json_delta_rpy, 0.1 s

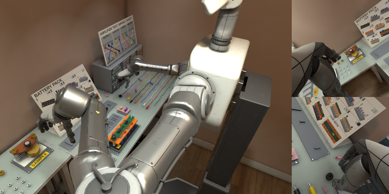R 672 -331 100, 0 -1 -100, 87 50 0, 22, tips 14 24 134, 17 78 135, 6 47 80, -11 43 71. L 465 401 423, 0 0 -100, -100 0 0, 104, tips 9 10 133, 25 -112 135, 7 -113 135, -11 -113 131. Base. Camera -19 739 1013, 33 -71 -62, -89 -46 5

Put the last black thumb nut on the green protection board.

{"right": {"position": {"x": -1.7, "y": 0.7, "z": -10.5}, "grip": 0.22}, "left": {"position": {"x": -0.5, "y": 0.1, "z": 0.2}}}
